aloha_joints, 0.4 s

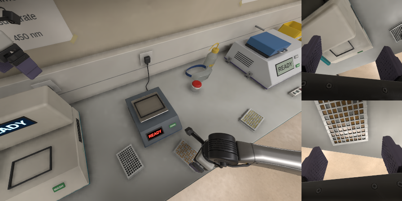R joints 92 46 -109 136 -102 77 -153, 348 -167 75, 0 0 -100, 89 -45 0, 94. L joints 0 117 16 108 120 -96 23, 378 463 380, 0 0 -100, 0 -100 0, 94. Torso joints 353. Base. Camera 228 19 609, 53 15 -84, 27 -96 0
[-0.006, 2.034, 0.285, 1.882, 2.098, -1.669, 0.408, 1.00, 1.606, 0.802, -1.907, 2.366, -1.779, 1.335, -2.662, 1.00, 0.353, 0.000, 0.000, 0.000]

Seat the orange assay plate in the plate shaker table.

[-0.005, 2.034, 0.285, 1.881, 2.098, -1.669, 0.407, 1.00, 1.591, 0.767, -1.903, 2.344, -1.786, 1.332, -2.645, 1.00, 0.353, 0.000, 0.000, 0.000]
